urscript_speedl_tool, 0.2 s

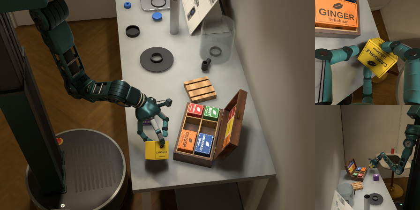R -8 1339 875, 39 74 -54, -67 -17 -72, 53, tips 0 -27 149, 33 19 152, -33 19 152. Base. Camera 2253, -1 79 61, 100 1 0

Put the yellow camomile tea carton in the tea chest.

speedl(in_tool([0.032, -0.030, -0.004, -0.27, 0.44, -1.31]), a=5)
rq_move(190)
set_thumb([0.000, 0.000, 0.000])
set_index([0.000, 0.000, 0.000])
set_middle([0.000, 0.000, 0.000])
set_base([0.000, 0.000, 0.00])
